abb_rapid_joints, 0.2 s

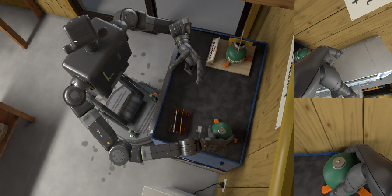R joints 68 23 -65 65 77 -38 46, 657 -10 77, -2 74 -67, 100 2 0, 94, tips 13 -11 123, 21 98 125, 3 99 125, -13 97 122, -27 91 108. L joints 45 32 -13 133 57 -60 120, 421 66 388, 11 -98 17, -98 -8 19, 96, tips 15 12 123, 23 -106 124, 6 -106 125, -10 -40 67, -21 -39 60. Torso joints 367. Base. Camera 624 -323 1424, -26 21 -94, 86 50 -13
T_ROB_R: MoveAbsJ [67.9,22.8,-64.6,65.2,77.1,-38.4,46.3], vmax, fine, tool0;
T_ROB_R: g_MoveTo 94.1;
T_ROB_R: Set_thumb [13.4,-10.5,122.6];
T_ROB_R: Set_index [20.6,98.2,124.9];
T_ROB_R: Set_middle [3.3,99.0,125.4];
T_ROB_R: Set_ring [-12.9,97.5,121.9];
T_ROB_R: Set_little [-27.1,91.5,108.3];
T_ROB_L: MoveAbsJ [45.4,31.7,-13.3,132.8,57.3,-60.1,119.6], vmax, fine, tool0;
T_ROB_L: g_MoveTo 96.0;
T_ROB_L: Set_thumb [15.1,12.3,123.0];
T_ROB_L: Set_index [23.2,-105.5,124.3];
T_ROB_L: Set_middle [5.9,-106.1,125.3];
T_ROB_L: Set_ring [-10.0,-40.2,66.5];
T_ROB_L: Set_little [-21.0,-38.6,59.9];
Set_torso [366.8];
Set_base [0.0,0.0,0.0];

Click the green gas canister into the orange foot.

T_ROB_R: MoveAbsJ [67.6,22.7,-64.4,64.9,77.6,-38.1,45.8], vmax, fine, tool0;
T_ROB_R: g_MoveTo 79.0;
T_ROB_R: Set_thumb [15.4,30.5,124.6];
T_ROB_R: Set_index [20.1,73.4,126.2];
T_ROB_R: Set_middle [3.9,83.8,125.0];
T_ROB_R: Set_ring [-11.8,89.4,122.8];
T_ROB_R: Set_little [-27.7,94.0,107.2];
T_ROB_L: MoveAbsJ [44.5,32.9,-12.7,132.8,59.1,-59.4,117.7], vmax, fine, tool0;
T_ROB_L: g_MoveTo 94.8;
T_ROB_L: Set_thumb [15.1,7.3,124.0];
T_ROB_L: Set_index [23.3,-97.5,125.3];
T_ROB_L: Set_middle [5.9,-100.1,125.3];
T_ROB_L: Set_ring [-10.1,-40.5,66.4];
T_ROB_L: Set_little [-20.7,-38.5,59.9];
Set_base [-0.1,0.2,0.0];
